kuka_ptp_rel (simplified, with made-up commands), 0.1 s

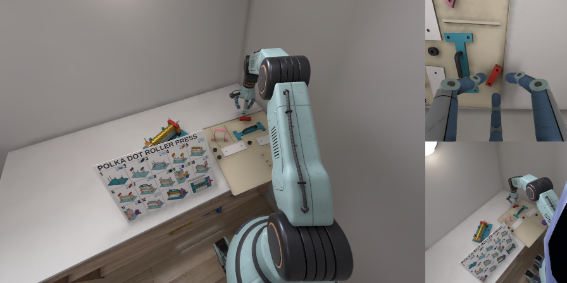R joints 25 54 60 5 61 3, 575 -274 97, -1 3 -100, 86 -51 -3, 42, tips 0 -29 146, 25 14 147, -25 15 147. Torso joints 290. Base. Head -26 54. Camera 37 178 732, 52 -25 -81, -44 -90 0

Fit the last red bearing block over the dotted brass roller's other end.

PTP_REL {A1 0.26, A2 0.74, A3 -0.24, A4 -0.18, A5 -0.75, A6 -0.48}
GRIP(42.3)
